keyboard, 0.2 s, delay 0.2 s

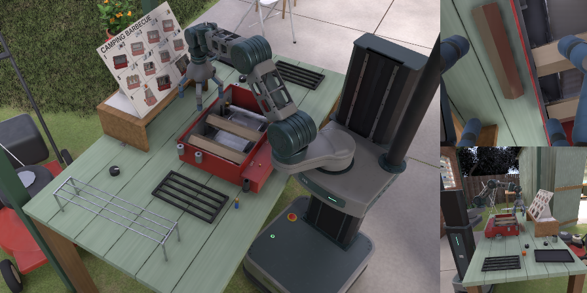R -85 980 1235, 1 100 -1, -4 -1 -100, 137, tips 0 -78 158, 78 0 158, 0 78 158, -78 0 158. Base. Camera 1167, -1 72 69, 100 1 0

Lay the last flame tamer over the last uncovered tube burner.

> a7 f15 w2 q3
